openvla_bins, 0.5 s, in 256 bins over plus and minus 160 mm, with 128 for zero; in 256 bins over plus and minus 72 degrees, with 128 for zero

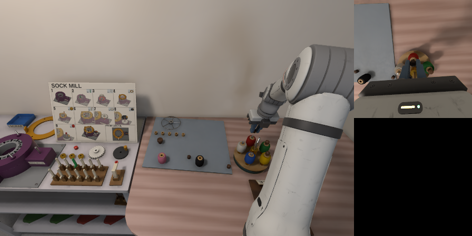R 364 56 809, 1 63 78, 100 1 -2, 16. Base. Camera 721, 0 -76 -65

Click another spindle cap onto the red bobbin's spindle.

128 145 137 128 128 128 21 128 128 128
